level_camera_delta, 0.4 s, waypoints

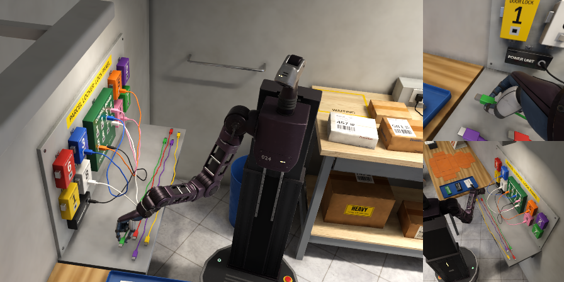R -223 1245 1062, -14 83 -54, -98 -4 19, 4, tips 14 27 104, 13 51 105, 5 37 54, -8 34 49, -18 34 44. Base. Camera 2152, 5 59 80, 100 -8 0

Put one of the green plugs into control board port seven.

R510433520502522522496t501510497i501490497m500500500r500500500l500500500 B500500500
